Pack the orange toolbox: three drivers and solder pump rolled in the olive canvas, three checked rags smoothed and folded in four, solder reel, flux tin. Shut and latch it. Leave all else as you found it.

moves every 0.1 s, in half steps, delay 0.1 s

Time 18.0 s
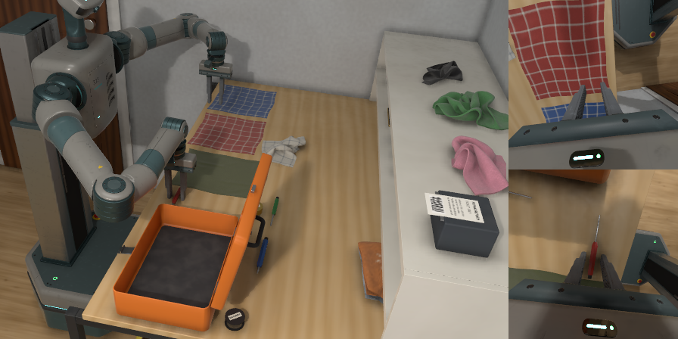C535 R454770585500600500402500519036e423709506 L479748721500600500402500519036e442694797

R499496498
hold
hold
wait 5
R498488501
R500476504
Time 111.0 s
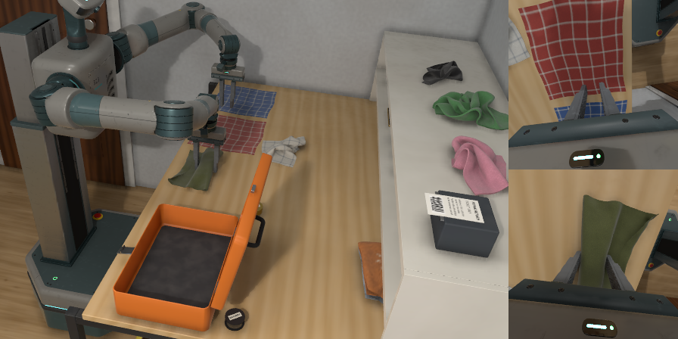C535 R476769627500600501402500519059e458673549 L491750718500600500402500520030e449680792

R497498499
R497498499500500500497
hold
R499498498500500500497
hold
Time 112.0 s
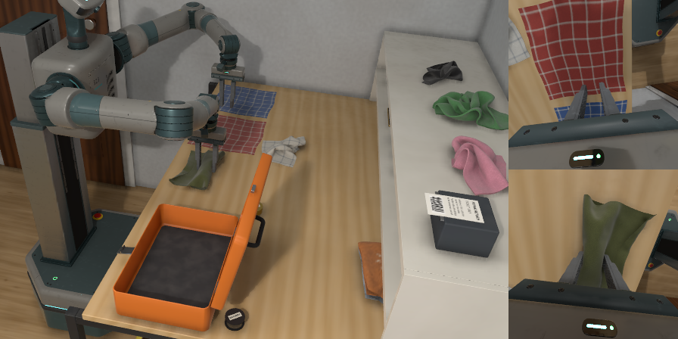C535 R476769627499600500402499519047e458673549 L491750718500600500402500520030e449680792

hold
R497498499502500499496
hold
R499500498500500500496
hold
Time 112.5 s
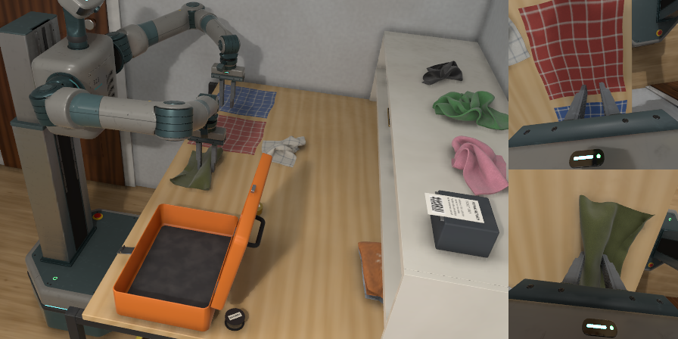C535 R476769627500600501402499519037e458673548 L491750718500600500402500520030e449680792

R499498498500500500496
R497498499
R497500499500500500496
hold
R497500499500500500506
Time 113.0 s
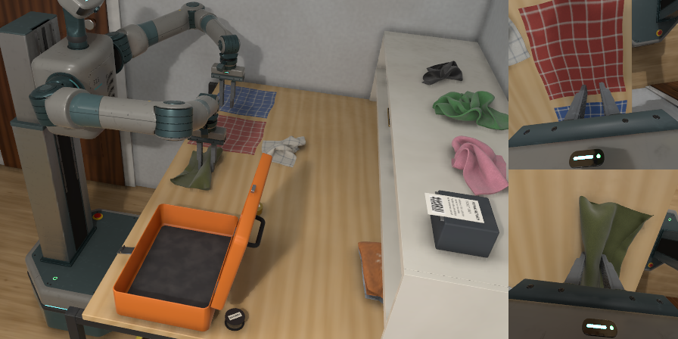C535 R476769627499600500402499519035e458673549 L491750718500600500402500520030e449680791

hold
hold
hold
hold
hold
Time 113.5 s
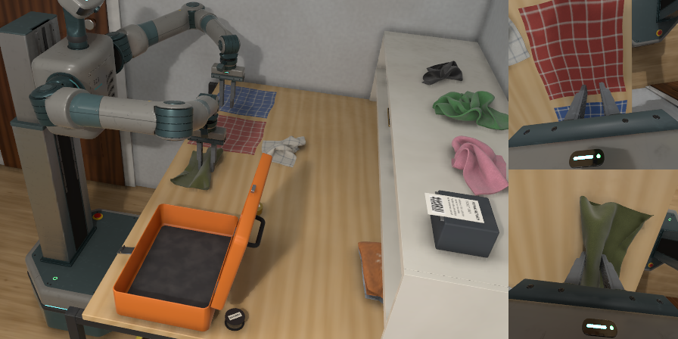C535 R476769627499600501402499519035e458673548 L491750718500600500402500520030e449680792

hold
R497496499
R497492499
R497482499
R497472499499500498500
R497464499
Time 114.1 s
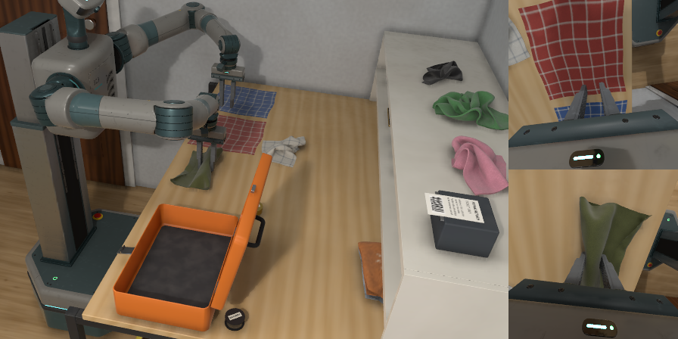C535 R476766627499600500402499519031e457672548 L491750718500600500402500520030e449680792

R497460499499500498506
R496458497500500500500
R496456497500500500506
R498454496
R499452494499500498496
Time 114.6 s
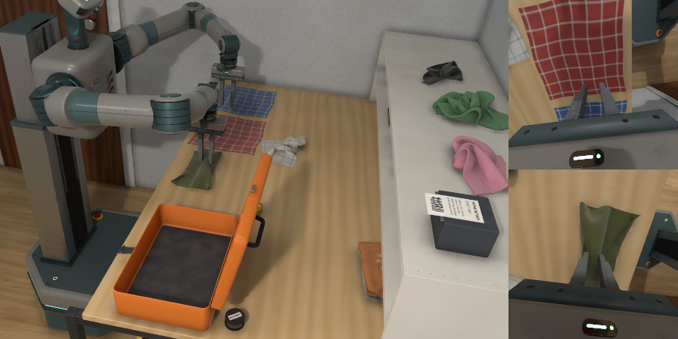C535 R476758627500600500402500519024e456667548 L491750718500600500402500520030e449680792

R502448487
R503446485500500500496
R502460487
R501480493500500500496
hold
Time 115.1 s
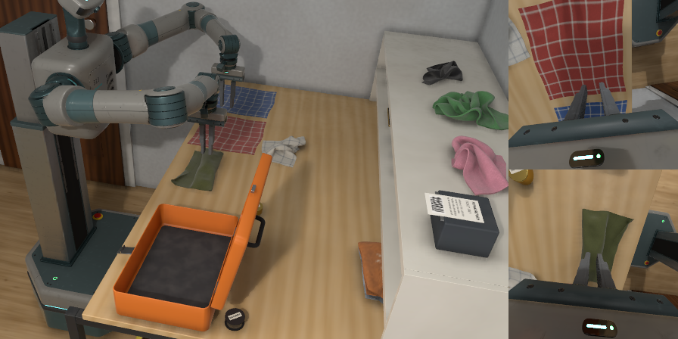C535 R477748625500600500402500519012e453662545 L491750718500600500402500520030e449680792

R497498499500500500497
R497498499
R497498499500500500497
hold
R499500498500500500540
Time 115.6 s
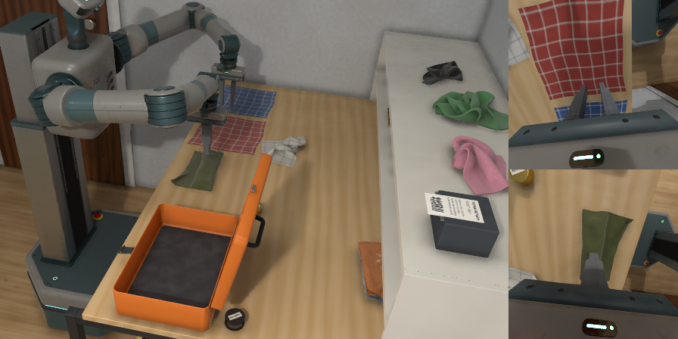C535 R477748625500600500402500519000e454661545 L491750718500600500402500520030e449680792

R500504500500500500540
R501512502500500500540
R500524504500500500540
R501534506500500500527
R504540507
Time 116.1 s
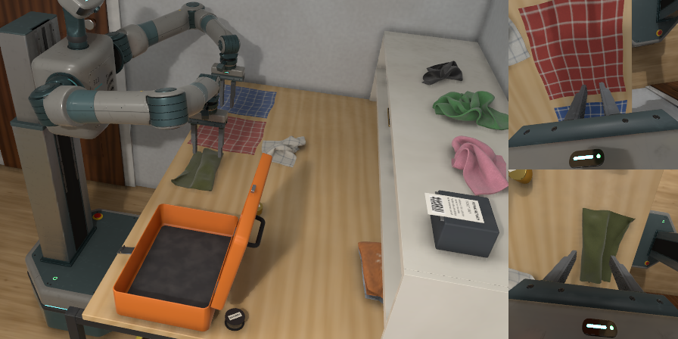C535 R477753626500600500402500519083e455664546 L491750718500600500402500520030e449680792

R504540507
R503538505
R501536502
R498532501
R497532499
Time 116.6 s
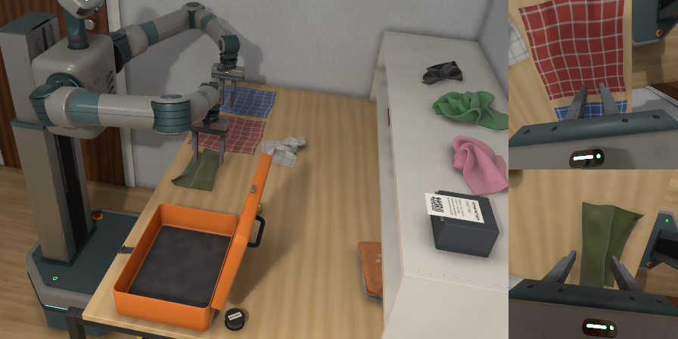C535 R478761627500600500402500519083e457670548 L491750718500600500402500520030e449680792

R497530499
R497530499
R497526499
R499522498
R499516498
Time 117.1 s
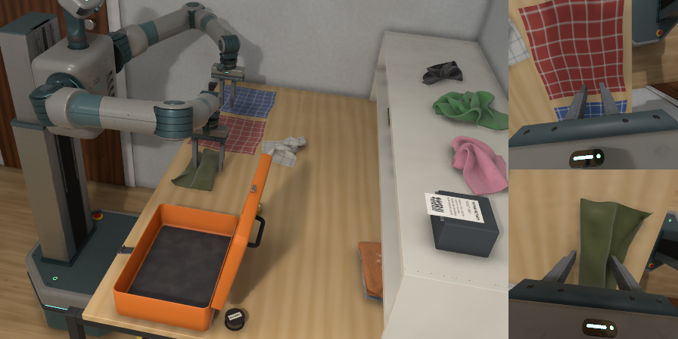C535 R478767627500600500402500519083e458674549 L491750718500600500402500520030e449680792

R499510498
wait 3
R497498499500500500460
R497498499500500500460
R497498499500500500460
hold
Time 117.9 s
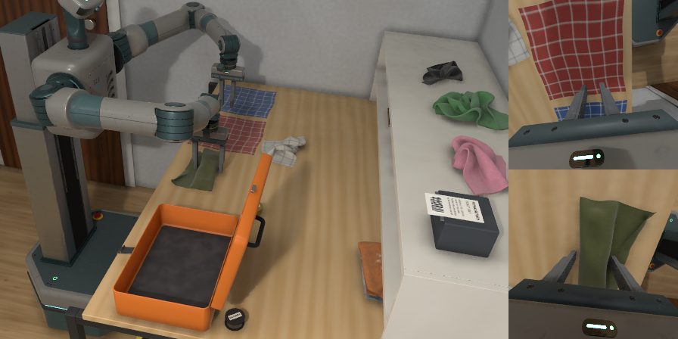C535 R478769627500600500402500519081e458675549 L491750718500600500402500520030e449680792

hold
R499500498500500500460
R497500499500500500490
R497500499500500500490
R497500499501500502490
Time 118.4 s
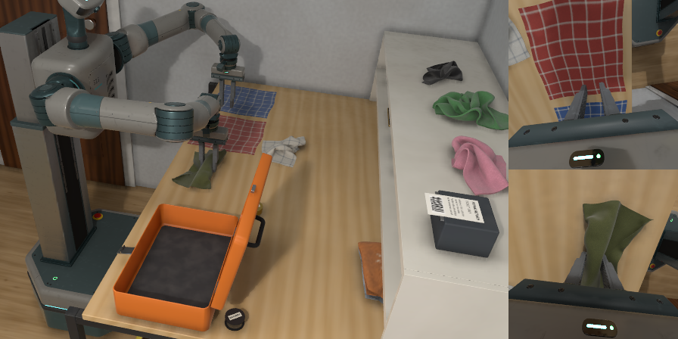C535 R478769627501600499402501519033e458675549 L491750718500600500402500520030e449680792

R497500499501500502490
R499500498500500500490
hold
R496500497500500500500
hold
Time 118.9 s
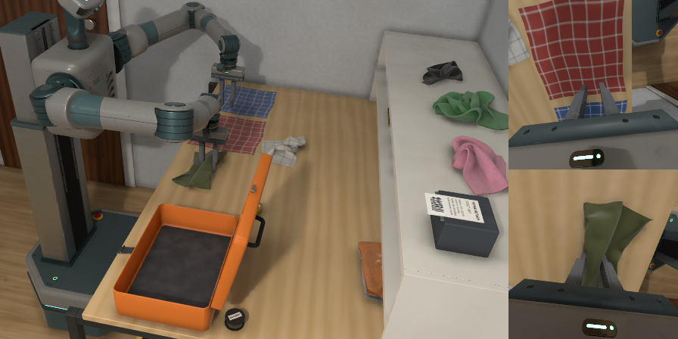C535 R478769627500600500402500519033e458675549 L491750718500600500402500520030e449680791

hold
hold
hold
hold
hold
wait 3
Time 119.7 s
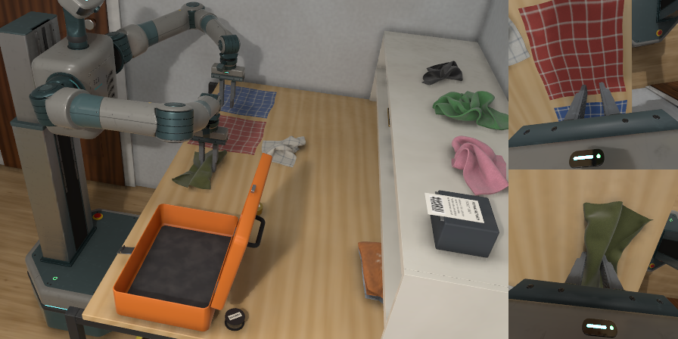C535 R478769627500600500402500519033e458675549 L491750718500600500402500520030e449680791

hold
R499500498500500500490
R497500499500500500490
R497500499500500500490
R497500499500500500490
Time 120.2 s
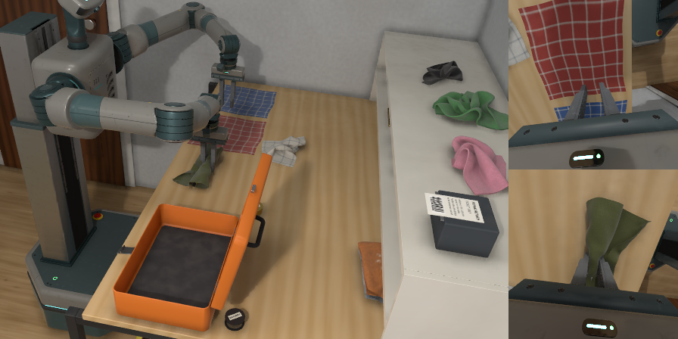C535 R478768627500600500402500519021e458675549 L491750718500600500402500520030e449680791

R497500499500500500490
R498500501500500500530
hold
hold
R499498498
hold
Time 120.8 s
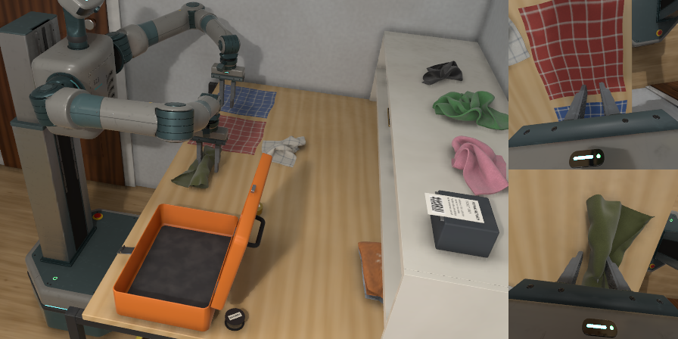C535 R478769627500600499402500519051e458675549 L491750718500600500402500520030e449680792

hold
hold
hold
hold
hold
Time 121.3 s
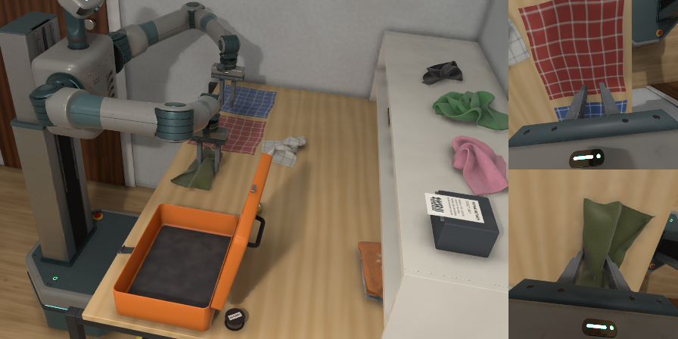C535 R478769627500600499402500519051e458675549 L491750718500600500402500520030e449680792

hold
R497498499502500499528
R497494499e499496498
R497490499e499490503
R499486498
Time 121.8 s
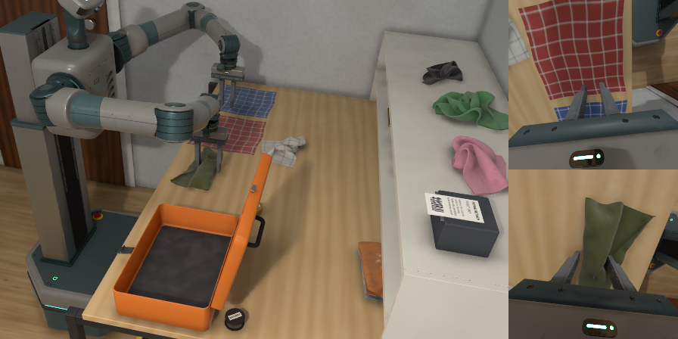C535 R478768627500600500402500519079e458674549 L491750718500600500402500520030e449680792

R497482499
R498474496
R497466495
R496458493
R495450491
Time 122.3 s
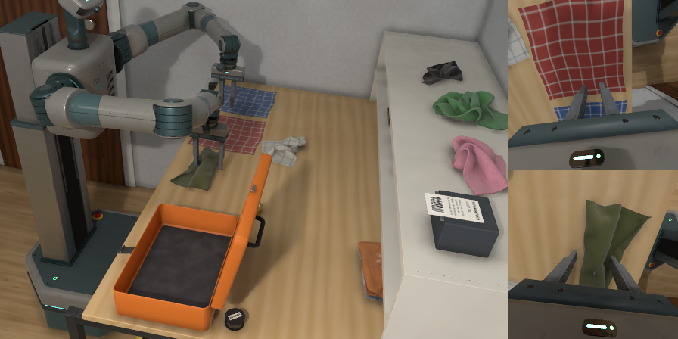C535 R478763627500600500402500519079e457670548 L491750718500600500402500520030e449680792

R495444491
R496440488
R496440488
R497442490
R495448491
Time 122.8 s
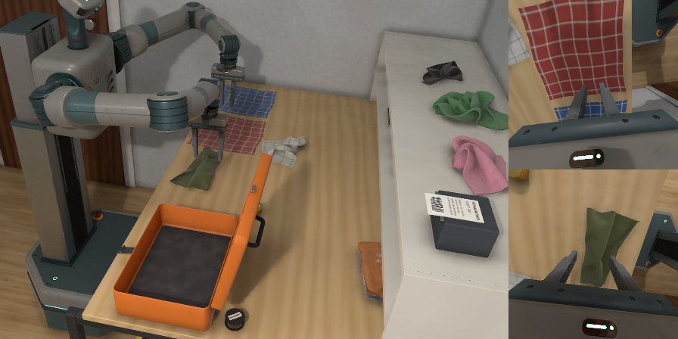C535 R478750625500600500402500519079e454663545 L491750718500600500402500520030e449680792

R498460492
R497472495501500502500
hold
hold
hold
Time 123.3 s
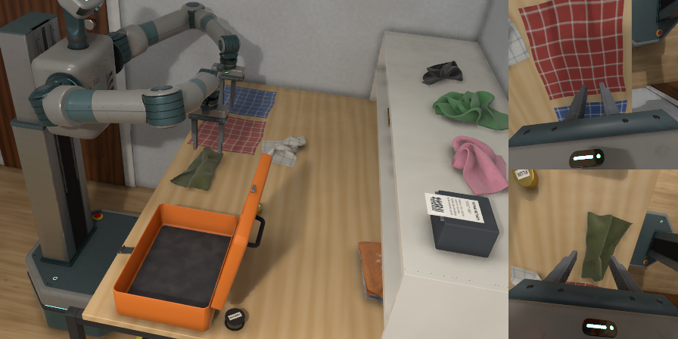C535 R478745624500600501402500519079e452661544 L491750718500600500402500520030e449680792

R495500496500496500460 L496498493500496500500
R493500495500490500460 L491498484500492500500
R485502490500482500463 L486498469500482500500
R480504488499474498500e496504488 L481496456500474500500
R475506484499466498500e494504485 L478496446500466500500
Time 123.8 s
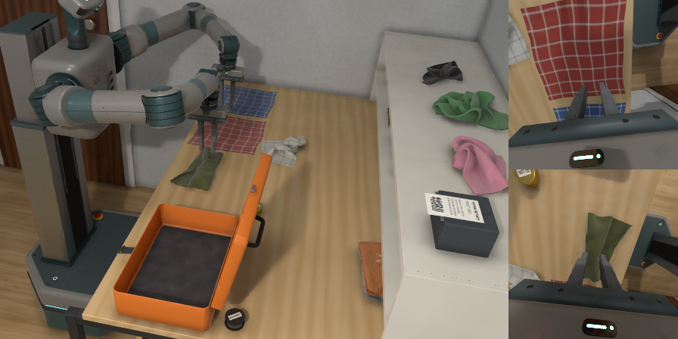C535 R476745623500600500401500512030e452661542 L490750715500600500401500513030e452680790

R473508483500462500500e493506483 L474496439500462500500
R473508480500460500500 L472498436500460500500
R472508481500460500500 L473498433500458500500
R472508481500458500500 L474498435500458500500
R471508479500458500500 L474498435500458500500
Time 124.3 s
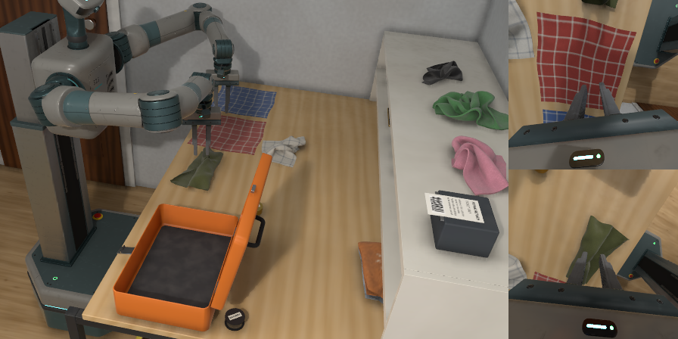C535 R471747619500600500401500483030e450662538 L485750701500600500401500484030e460678781

R471508479500460500500 L472498436500458500500
R472506481500460500500 L471498434500458500500e543488445
R472508481500460500500 L471498434500460500500e542486443
R473508483500458500500 L474500435500460500500e541486442
R474510485500458500500 L475502436500460500500
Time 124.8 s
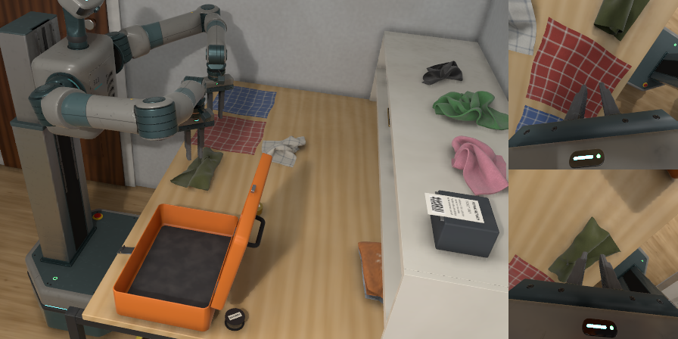C535 R465749615500600500411500454030e448665533 L480750687500600500411500454030e469675769

R475510486500458500500 L475506436498458501500
R475512488498460501500 L476510438498458501500
R476514490498460501500e497510490 L478512437498458501500
R477514492500460500500e496508493 L479514439500458500500
R477514492500458500500 L479514439500458500500
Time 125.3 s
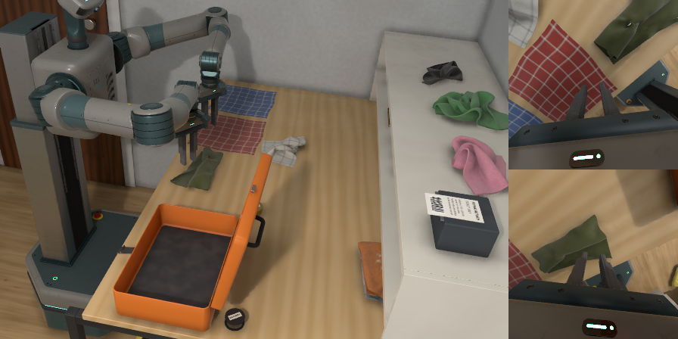C535 R460752612500600500432500426030e447667531 L475752672500600500432500426030e477674756

R476514490500458500500 L476514438500460500500
R475516491500458500500 L476514438499460498500
R476516490500460500500 L477514440499460498500
R477516492500460500500 L479514439499458498500
R477514492500460500500 L479516441498460501500e521504434
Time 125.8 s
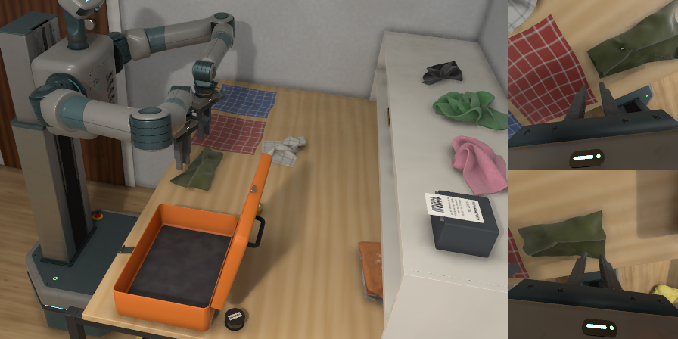C535 R456756611500600500456500410030e446670528 L470755660500600501455501411030e484675741

R478516493500462500500 L479516443498462501500
R481518494500468500500 L482518453498468501500
R486522496500476500500 L486520465500476500500
R492524498500486500500 L490524478500486500500
R495528498500492500500 L496528488
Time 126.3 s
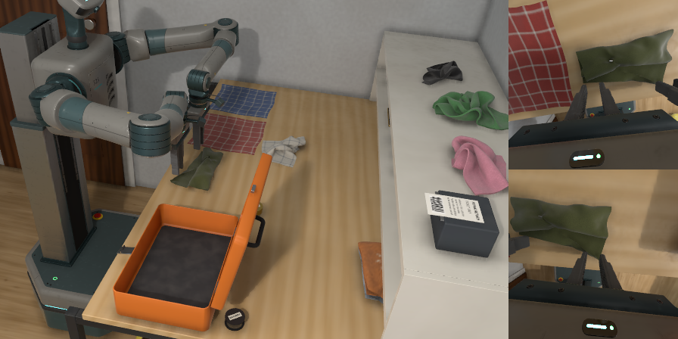C535 R452761609500600500480500402030e445674527 L467760649500600501479501402030e487677730

R496530500e505518504 L497530495
R496532500 L498530496
R496530502 L498528496
R498526501 L499524498499498498500
R498520501 L499520498
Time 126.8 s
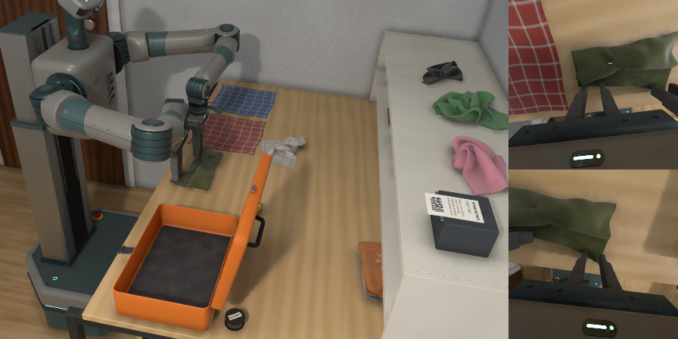C535 R451767609500600500481500402030e446678527 L467767648500600500480500402030e488682728

R498512501 L499512498
R498506501 L497506499500500500500
hold
hold
L498498501
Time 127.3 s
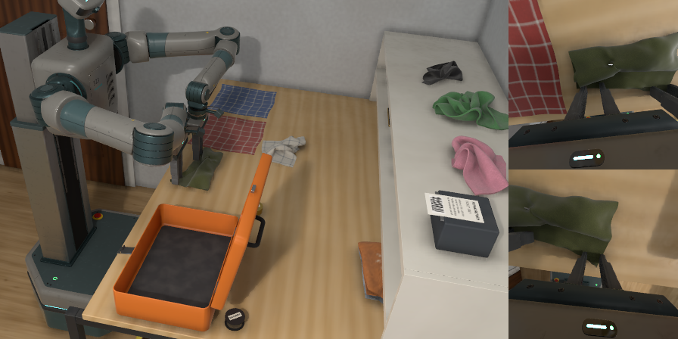C535 R451769609500600500481500402030e447680527 L467769648500600500481500402030e488683728

hold
hold
hold
L499498503
R497500504
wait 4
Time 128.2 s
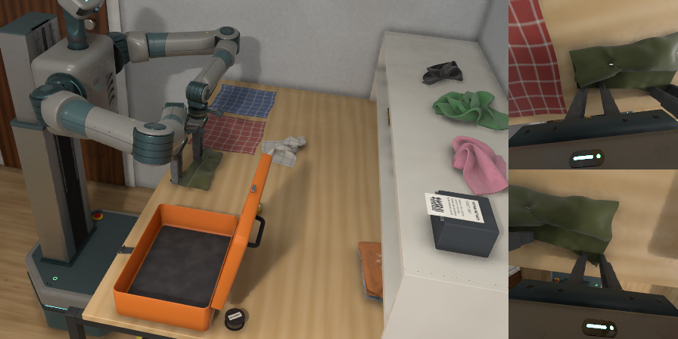C535 R451769609500600500481500402030e447680528 L467769648500600500481500402030e488683728

hold
hold
hold
hold
hold
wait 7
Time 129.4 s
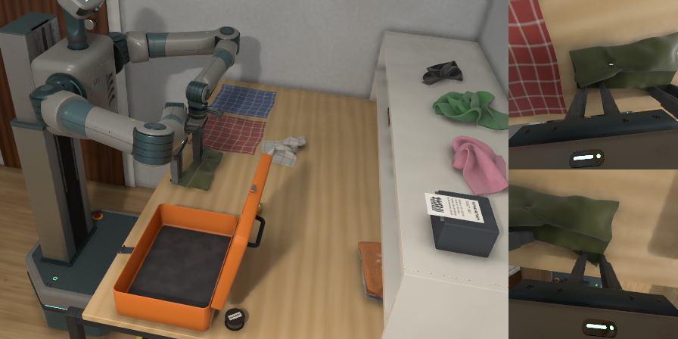C535 R451769609500600500481500402030e447680528 L467769648500600500481500402030e488683728

hold
hold
hold
hold
hold
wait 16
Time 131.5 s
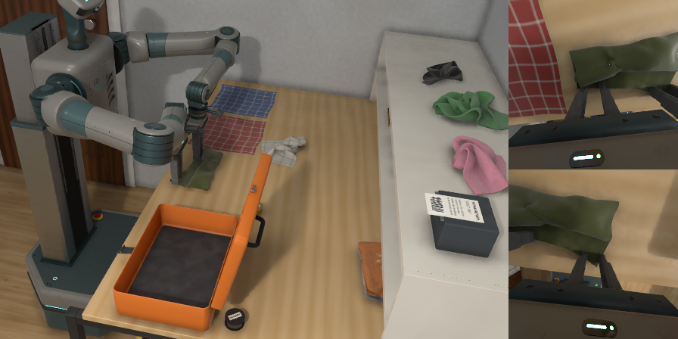C535 R451769609500600500481500402030e447680528 L467769648500600500481500402030e488683728

hold
hold
hold
hold
hold
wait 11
